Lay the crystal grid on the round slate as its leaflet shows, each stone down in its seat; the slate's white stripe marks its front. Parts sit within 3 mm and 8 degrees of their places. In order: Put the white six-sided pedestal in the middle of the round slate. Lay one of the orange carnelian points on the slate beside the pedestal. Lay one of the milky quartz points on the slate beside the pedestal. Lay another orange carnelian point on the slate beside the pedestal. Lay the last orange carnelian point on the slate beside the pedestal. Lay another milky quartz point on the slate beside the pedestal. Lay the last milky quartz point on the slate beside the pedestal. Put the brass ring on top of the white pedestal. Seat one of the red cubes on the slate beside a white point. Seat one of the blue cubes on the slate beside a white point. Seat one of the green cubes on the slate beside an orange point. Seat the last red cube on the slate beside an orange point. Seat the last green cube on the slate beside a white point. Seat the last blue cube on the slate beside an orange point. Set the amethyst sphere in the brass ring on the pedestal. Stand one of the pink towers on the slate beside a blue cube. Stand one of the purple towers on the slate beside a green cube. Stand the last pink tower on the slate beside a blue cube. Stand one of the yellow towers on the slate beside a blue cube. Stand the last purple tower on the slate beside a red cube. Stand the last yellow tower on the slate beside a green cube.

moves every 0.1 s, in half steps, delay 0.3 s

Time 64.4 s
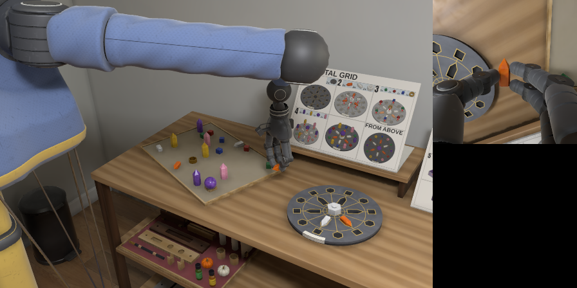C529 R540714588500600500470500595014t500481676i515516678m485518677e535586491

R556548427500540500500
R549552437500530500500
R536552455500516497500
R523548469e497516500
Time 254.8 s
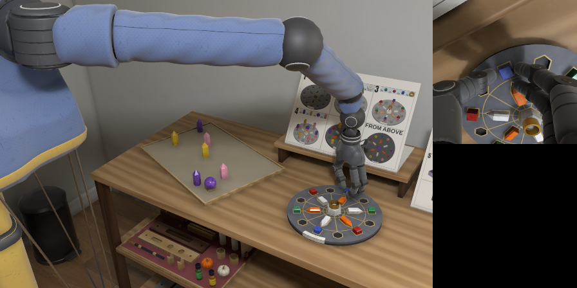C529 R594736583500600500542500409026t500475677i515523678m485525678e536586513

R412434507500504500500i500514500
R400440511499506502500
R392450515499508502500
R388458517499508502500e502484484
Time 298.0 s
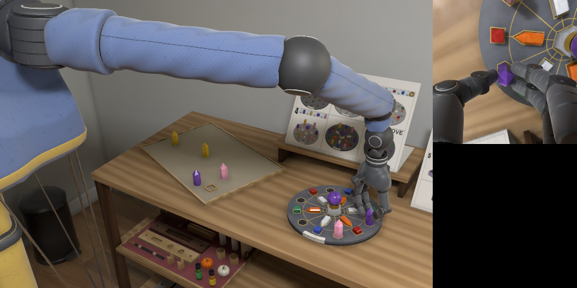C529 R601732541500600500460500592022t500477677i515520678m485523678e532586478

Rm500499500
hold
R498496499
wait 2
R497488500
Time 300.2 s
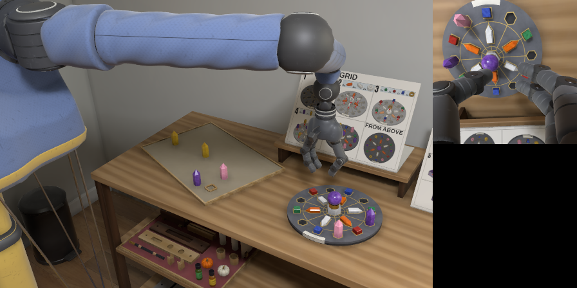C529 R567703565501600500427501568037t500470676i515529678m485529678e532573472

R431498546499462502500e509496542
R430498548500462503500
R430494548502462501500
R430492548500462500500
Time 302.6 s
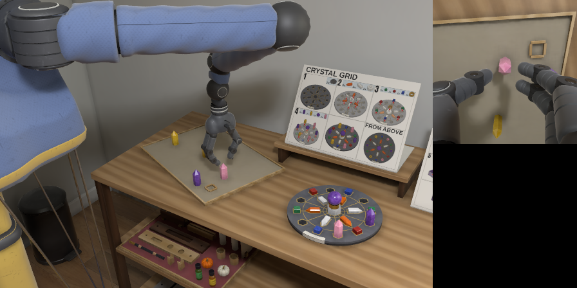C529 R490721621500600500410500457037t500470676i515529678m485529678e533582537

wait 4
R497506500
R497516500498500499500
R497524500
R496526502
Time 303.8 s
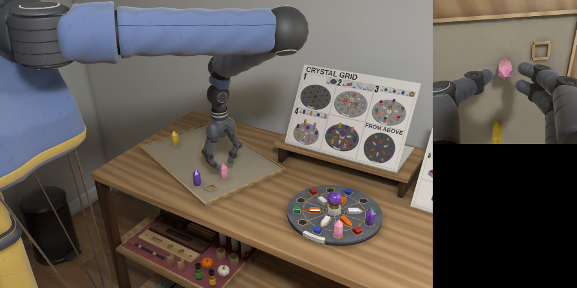C529 R490727622500600500410500457037t500470676i515529678m485529678e533586539

hold
R497502500
hold
Rt500504500i500495500m500495500
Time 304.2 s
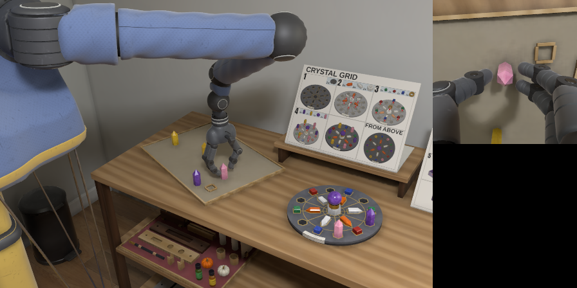C529 R490733621500600500410500457037t500470676i515529678m485529678e532590540

hold
Ri500495500
Rt500504500i500495500m500495500
Ri500495500m500495500
Rt500504500i500495500m500495500
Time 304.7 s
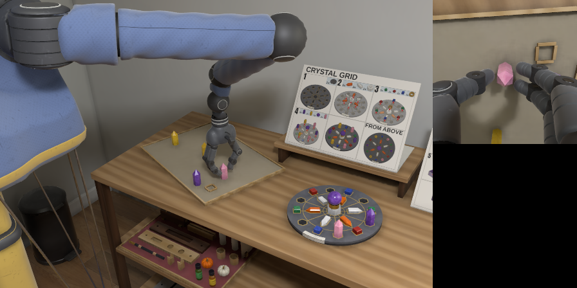C529 R490733621500600500410500457030t500473676i515525678m485525678e532590540

Rt500504501i500495500m500495500
Ri500495500m500495500
Rt500499500i500495500m500499500
Ri500495500m500501500
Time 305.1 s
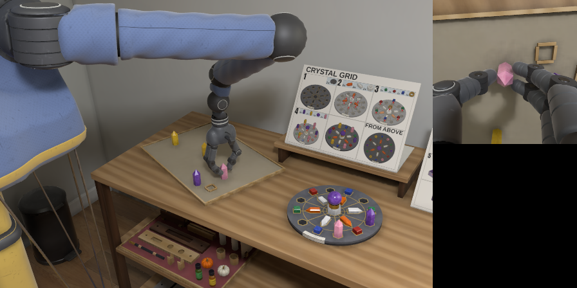C529 R490733621500600500410500457020t500477676i515520678m485520678e532590540

Rt500502499i500499499m500499499
Rt500507499i500498499m500496499
Rt500508498i500497498m500494498
Rt500508498i500495498m500494498
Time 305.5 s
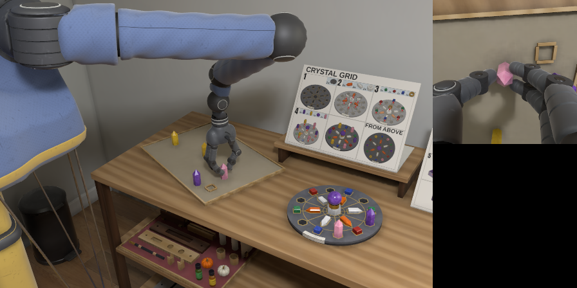C529 R490733621500600500410500457018t500476677i515515678m485519678e532590540

Rm500493498
hold
hold
R497488500t500507497i500495498
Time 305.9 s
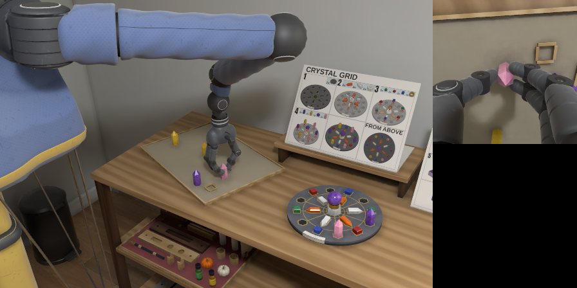C529 R490733621500600500410500457015t500479677i515515678m485518678e532590540

R498478499m500493497
R508460496t500508497
R520446490m500492497
R540438480t500509497i500494498
R559436471500502500500m500492498e513456445
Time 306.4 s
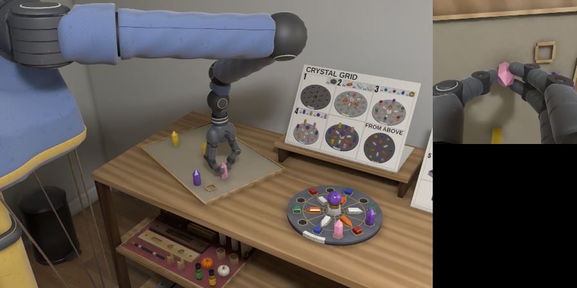C529 R490731621500600500410500457014t500480676i515514677m485518678e532589539

R576440464500506500500e513452435
R586446461500510500500m500491497
R591456458497512500500
R592464456497512500500
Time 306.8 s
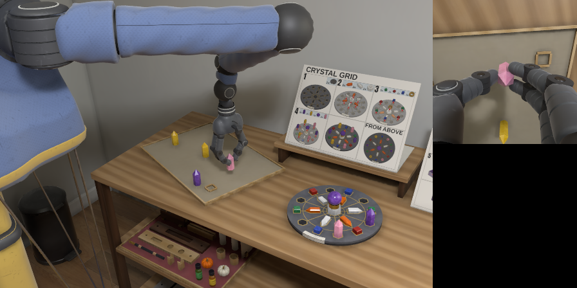C529 R499719617500600500409501458014t500480676i515514677m485518678e535581530

R594474457500514500500
R595482456500516500500e503490442
R596490454498518499500e498490452
R595494456500520497500e499500454
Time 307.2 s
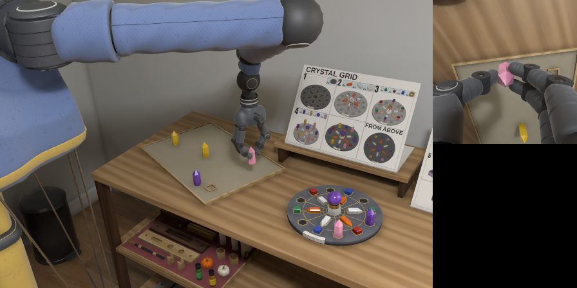C529 R518710608500600500406500465013t500480676i515514677m485517678e537574515

R594498453500520497500e500502460
R597500452500520497500e499506464
R599496454501520498500e499506467
R596498454500520500500e498506476
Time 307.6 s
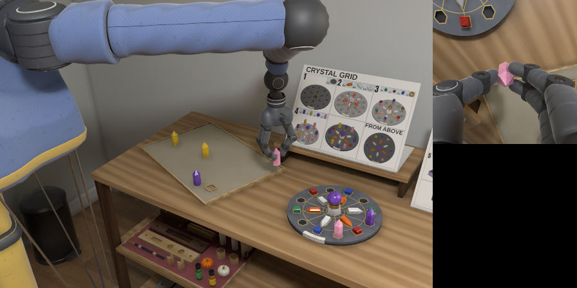C529 R536708600499600500403499475013t500480676i515514677m485517678e537572503

R596500454498518499500e498504489
R595504456500516497500e499508492
R596510457500516497500e500516500
R597516460500514497500e500522510
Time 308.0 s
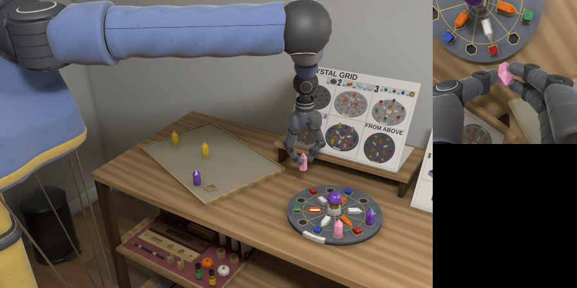C529 R561708589499600500400499492013t500480676i515514677m485517678e536572495

R595526463501512498500e502526521
R591536465500510497500e502532534
R584542467500508497500e500536540
R572544473500506497500e500538547
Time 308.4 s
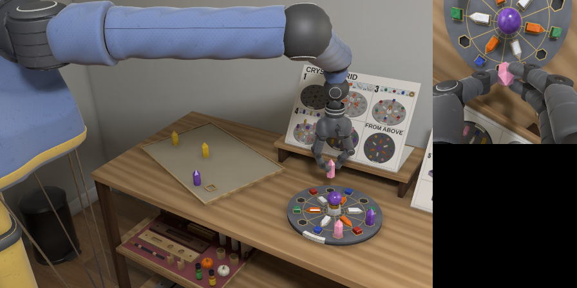C529 R582711579499600500400499503013t500480676i515514677m485517678e536574495

R551544481
R534538488
R516528492
R504518498
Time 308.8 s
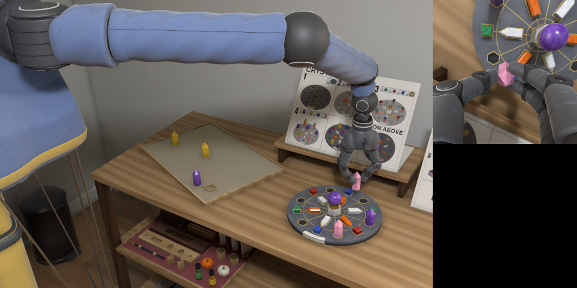C529 R600721572499600499400499510013t500480676i515514677m485517678e536580501

hold
R497498500
R497496500501500498500
hold
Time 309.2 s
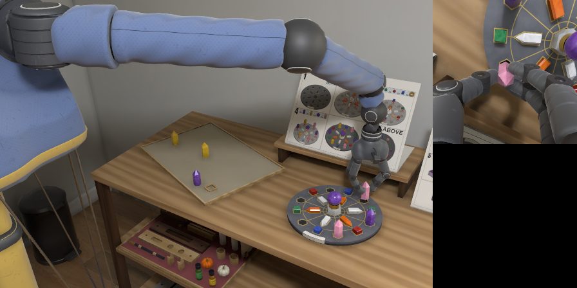C529 R606728570499600499401499510013t500480676i515514677m485517678e536585506

R496496499
hold
R494498501500502500500
R493502500500504500500
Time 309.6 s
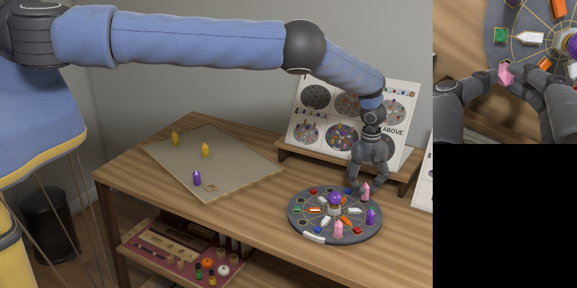C529 R606729570500600500400500510013t500480676i515514677m485517678e536585506

R493506500
R494506498
R496506499
R496506499
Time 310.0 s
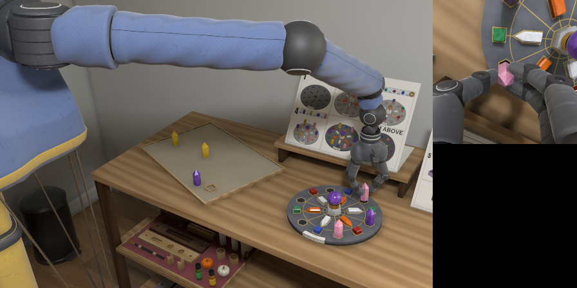C529 R605730570500600500401500512013t500480676i515514677m485517678e536586505

R496504502
R497502500
hold
R496498499
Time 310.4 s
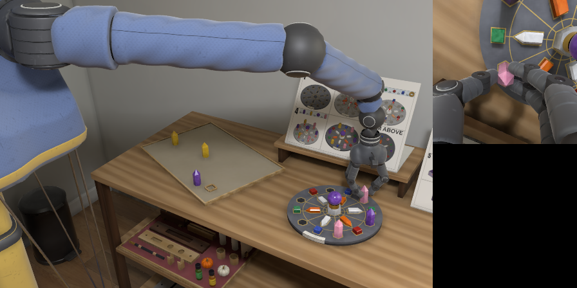C529 R605732570500600500401500512013t500480676i515514677m485517678e536587506

hold
Rt500509497i500495499
hold
hold
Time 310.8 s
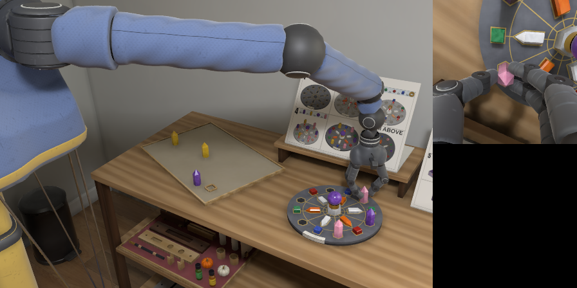C529 R605733570500600500401500512013t500480676i515514677m485517678e536588506

Rt500506498i500497499m500494498
Rt500501500i500499500m500499500
Rt500499500i500501500m500501500
R497498500t500498500i500503500m500503500
Rt500497500i500504500m500504500
Rt500495500i500508500m500506500
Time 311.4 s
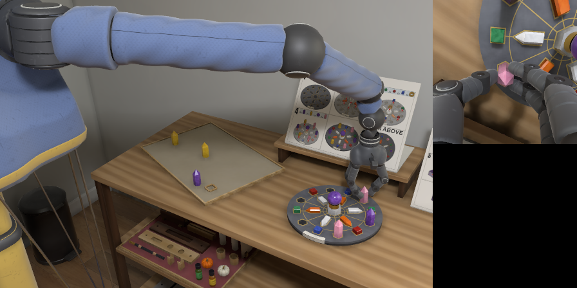C529 R605733570500600500401500512015t500479677i515514678m485517678e536588506

Rt500493500i500512500m500508500
Rt500496500i500509500m500505500
Ri500505500
Ri500501500
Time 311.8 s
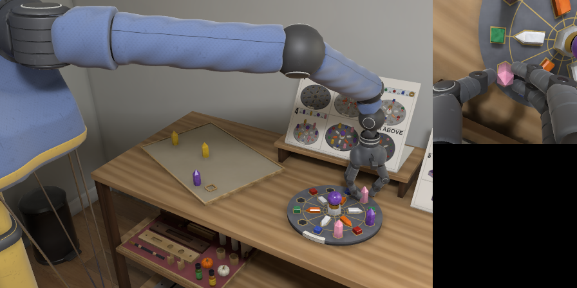C529 R605733570500600500401500512024t500475677i515520678m485522678e536588506

hold
R497492500
hold
hold
R496496499
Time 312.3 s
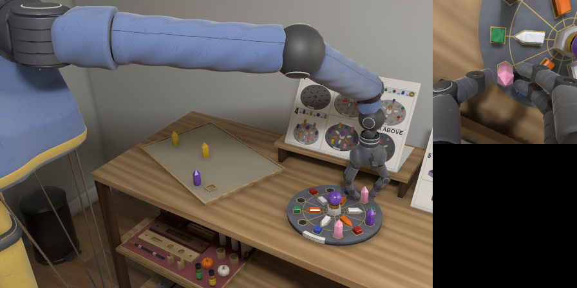C529 R605733570500600500401500512033t500471677i515527678m485526678e536588506

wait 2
R496486499
R496474499
R498456499
R496442499500502500500t500499500i500502500m500502500
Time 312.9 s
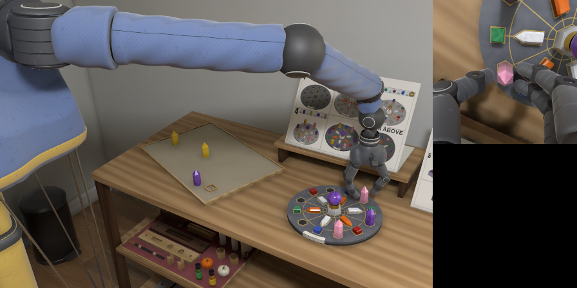C529 R605732570500600500401500512033t500471677i515527678m485526678e536588506

R480432510
R462430524500500500500m500502500e503466492
R441434539t500499500e502464497
R426440550499496502500
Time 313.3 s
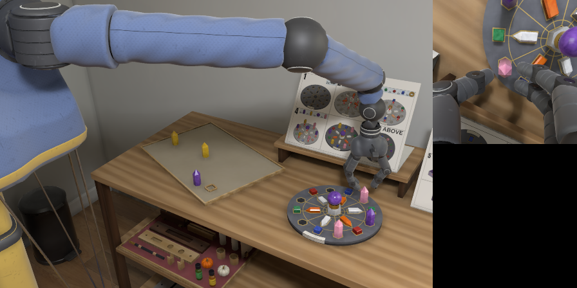C529 R604723571500600500401500512034t500471677i515528678m485527678e536583503

R414450559499494502500
R412458562499492502500
R409464562499492502500
R408468564499492502500
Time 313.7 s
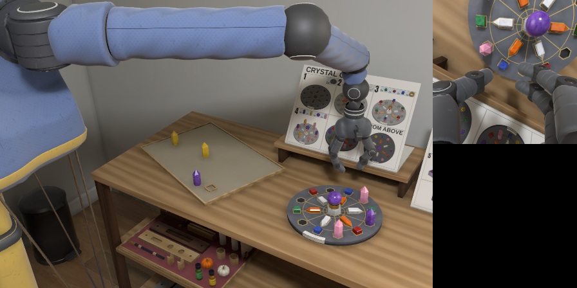C529 R592710580501600500401501510036t500470677i515529678m485528678e536575498

R406474563499490502500
R405478564500488503500e503488540
R407484566502488501500
R407488566500488500500
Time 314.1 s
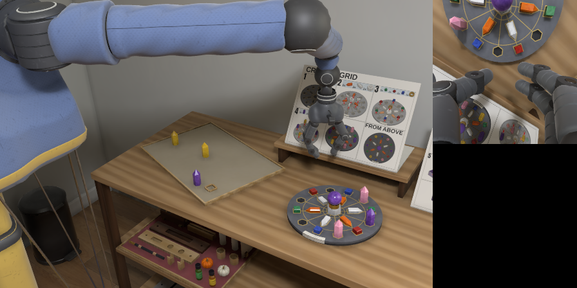C529 R573703593501600500400501505036t500470677i515529678m485528678e536572500

R405494564499486502500
R406496567500486503500e499502559
R407500568502486501500
R409500567500484500500
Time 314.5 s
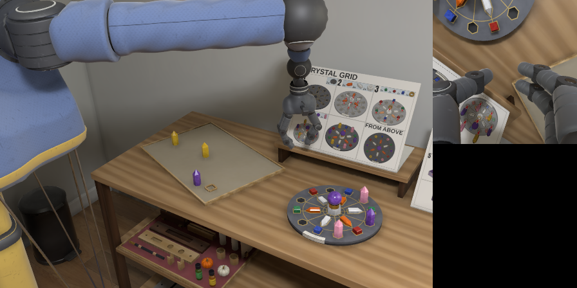C529 R556701605501600500400501497036t500470677i515529678m485528678e537570508

R407500566500484500500
R407500566500486500500e494508572
R407498566500486500500e490502577
R407494568500484503500
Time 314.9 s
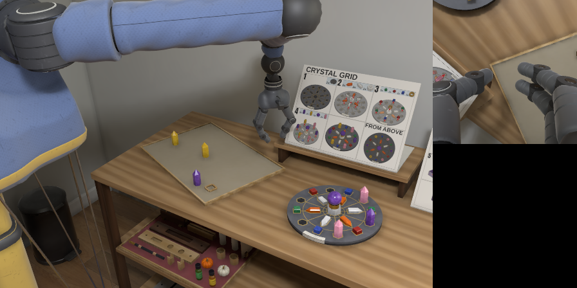C529 R535701621501600500401501484036t500470677i515529678m485528678e536570521

R407492568500484503500
R407492566500486500500
R409490567500486500500
R409490567500486500500
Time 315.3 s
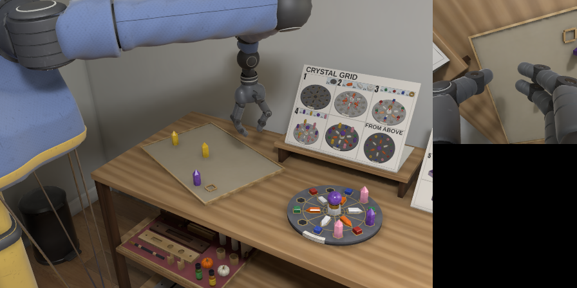C529 R515701636500600500404500473036t500470677i515529678m485528678e534570537

R409492567500488500500
R406494567502488501500e467496585
R407496568502488501500
R409498567500488500500
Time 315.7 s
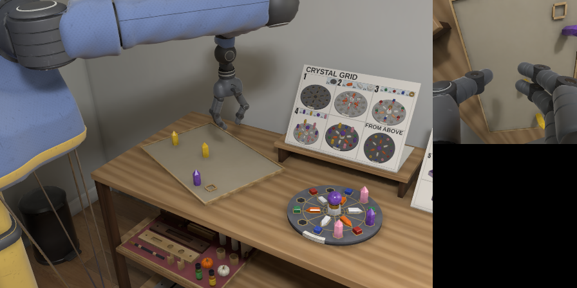C529 R496700650500600500407500464036t500470677i515529678m485528678e529572554

R407506566500488500500
R409512567501490498500
R410520565501490498500e448522581
R410524565500490500500e443522580
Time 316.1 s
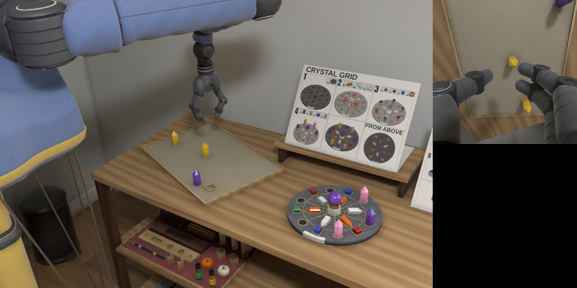C529 R477700665500600500410500456036t500470677i515529678m485528678e521572573

R412530565502492501500e439528582
R414536563502494501500
R418542557501496498500
R429544549501498498500
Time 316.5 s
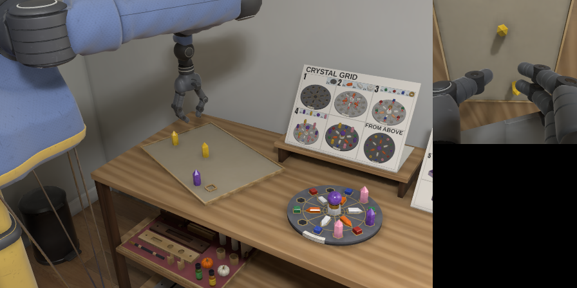C529 R458705679500600500414500449036t500470677i515529678m485528678e510576591

R445546537
R465542524
R480532513
R491522506
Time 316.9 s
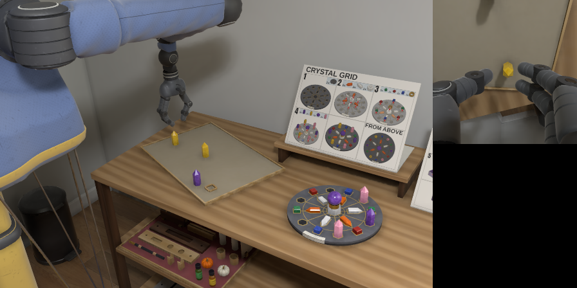C529 R443715691500600499415500447036t500470677i515529678m485528678e496584606

hold
R497500500
hold
hold
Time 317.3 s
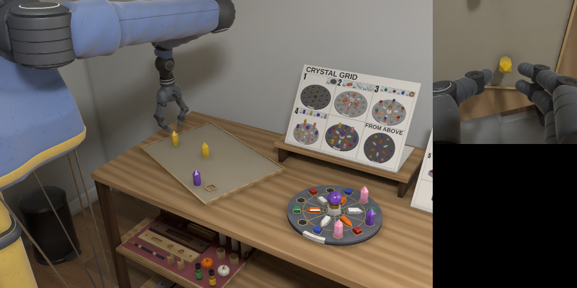C529 R439721693500600500415500447036t500470677i515529678m485528678e491590610

R497508498500498500500
R497516498
R497524498500498500500
R497528498
R497532498500498500500
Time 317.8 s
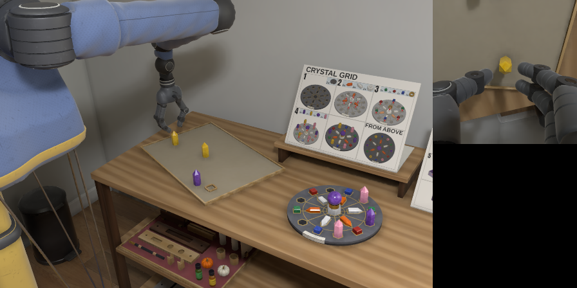C529 R439723693500600500415500447036t500470677i515529678m485528678e491590610

R498530499
R497524500e493512502
R497520500
R498510499
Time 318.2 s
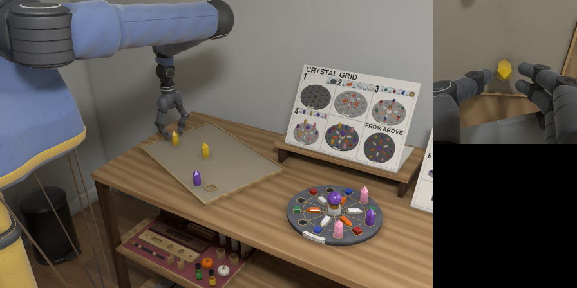C529 R439729693500600500416500446036t500470677i515529678m485528678e490594611

hold
hold
Rt500505500i500496500m500496500
R497498500t500506500i500495500m500495500
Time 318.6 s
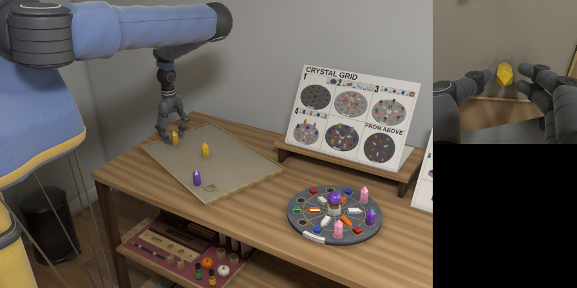C529 R439733693500600500416500446036t500470677i515529678m485528678e489596611

Rm500495500
Rt500506500i500495500m500495500
Rt500506500i500495500m500495500
Rt500506500i500495500m500495500
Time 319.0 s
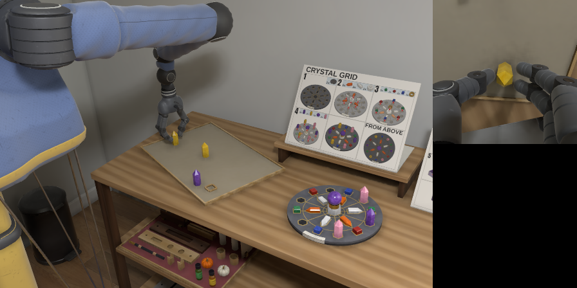C529 R439733693500600500416500446028t500475677i515525678m485525678e489596611

Rt500506500i500495500m500495500
Rt500500499i500495500m500499500
Rt500503498i500499499m500498499
Rt500507497i500497498m500495498
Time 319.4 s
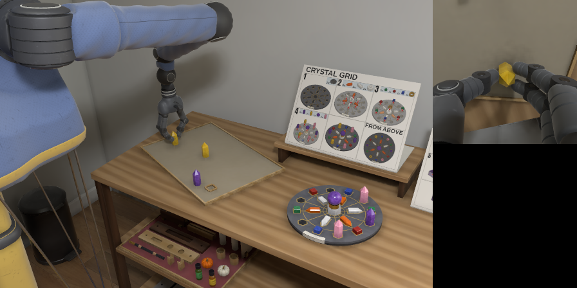C529 R439733693500600500416500446017t500480677i515520678m485520678e489596611

Rt500510497i500496498m500493498
Rt500508498m500495498
Rm500494498
hold
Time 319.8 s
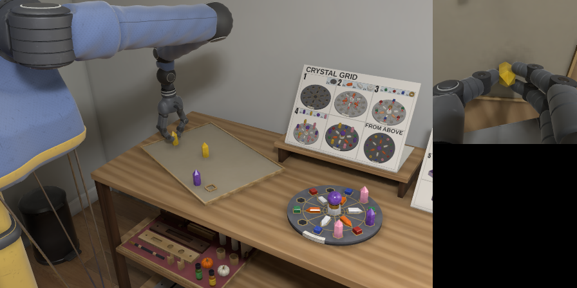C529 R439733693500600500416500446015t500482676i515519678m485519678e489596611

hold
R497488500t500507497i500495498
R498478499
R509462492
R521450481m500493497
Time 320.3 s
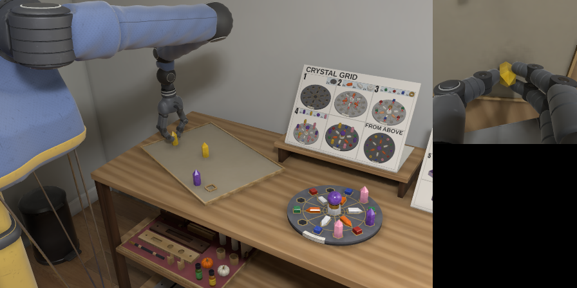C529 R439733693500600500416500446014t500482677i515519678m485519678e489596611

R541440465500502500500t500508497i500494498m500492497
R557440450
R570444442500506500500
R576452437500508500500e563462432
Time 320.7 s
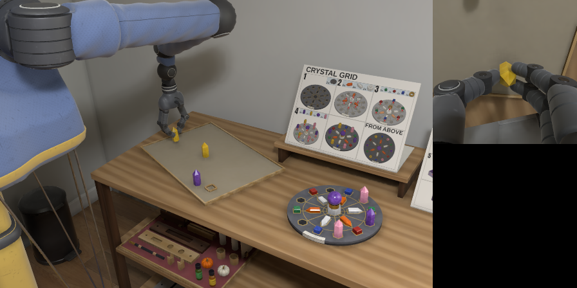C529 R441728692500600500416500446014t500483676i515519677m485519678e493592608

R579460434497510500500
R580462435497510500500
R580470435499512502500
R583474435500514500500
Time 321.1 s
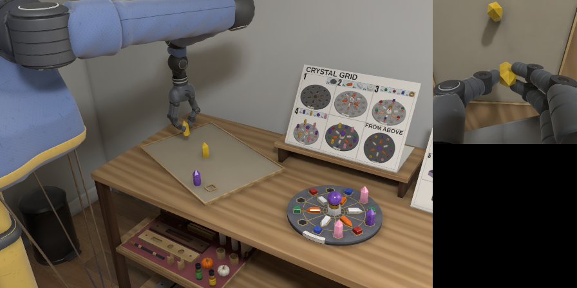C529 R454716681500600501414501448014t500483676i515519677m485519678e507583595

R585482431498514499500e547486416
R584488433498516499500e540488422
R586494434498518499500e538494419
R587496433498518499500e536494415
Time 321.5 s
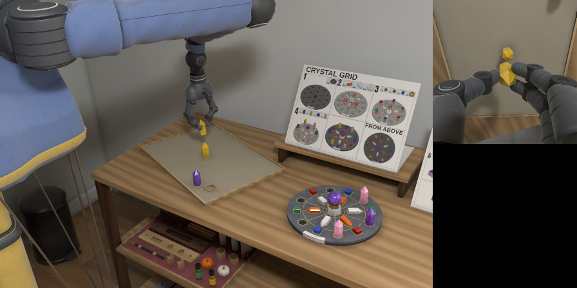C529 R474709665500600501410500457014t500483676i515519677m485519678e519578577

R585500431499518502500e533500415
R586496434500520500500e529496417
R584498430498520499500e524498421
R582494429498520499500e522500417
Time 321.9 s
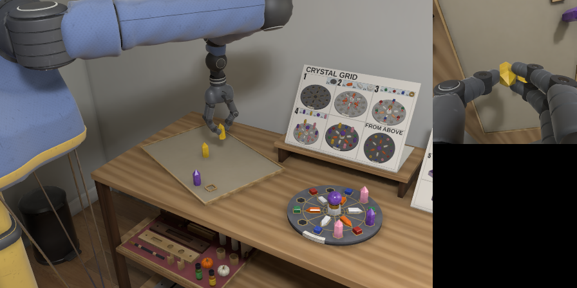C529 R493708651500600501405501468014t500483676i515519677m485519678e527576559

R581494428498520499500e519500417
R581494428500518500500e517498420
R583488432500518500500e513490422
R582494429498516499500
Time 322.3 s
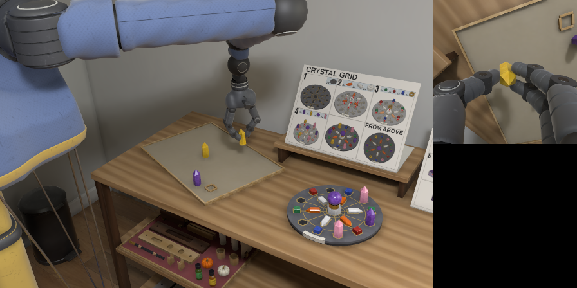C529 R512707636500600500402500482014t500483676i515519677m485519678e533575541

R584498430500516497500
R584500433501516498500
R586504434500514500500e504504444
R586512437498512499500e500502456
